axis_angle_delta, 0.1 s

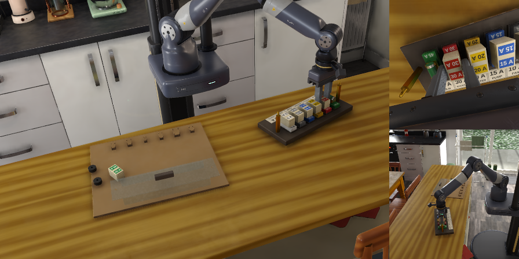R 511 373 64, 1 0 -100, 27 -96 0, 30. Base. Camera 1523 -341 823, -79 20 -58, 30 95 -9

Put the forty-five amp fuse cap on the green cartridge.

position: 0.0 0.0 0.4; gripper: 4.0
base: 0.0 0.0 0.0
